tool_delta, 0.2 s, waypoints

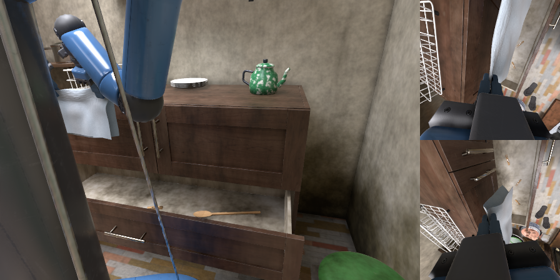R -383 138 807, -4 86 50, -26 48 -84, 6. L -577 137 861, 18 88 44, -25 48 -84, 7. Base. Camera 1010, -1 38 93, 100 4 0

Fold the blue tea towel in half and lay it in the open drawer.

R500500500500500500499 L500500500 B500500500
